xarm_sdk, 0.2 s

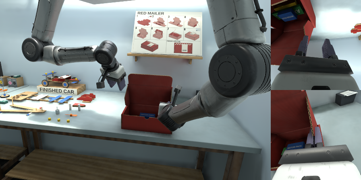R 265 -138 114, 94 33 -11, 33 -94 -3, 2. L 156 85 202, 52 7 -85, 2 100 9, 44. Base. Camera -441 -358 395, 83 48 -28, 51 -86 4
right.set_servo_cartesian([264.7, -138.3, 114.3, -163.6, -83.3, 2.8])
right.set_gripper_position(18)
left.set_servo_cartesian([156.3, 84.7, 202.2, 173.8, 31.0, 175.4])
left.set_gripper_position(399)
base.move(0.0, 0.0, 0.0)

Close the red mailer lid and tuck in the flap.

right.set_servo_cartesian([264.8, -138.6, 114.3, -161.8, -83.5, 1.1])
right.set_gripper_position(3)
left.set_servo_cartesian([167.2, 96.6, 215.9, 172.7, 24.0, 162.4])
left.set_gripper_position(444)
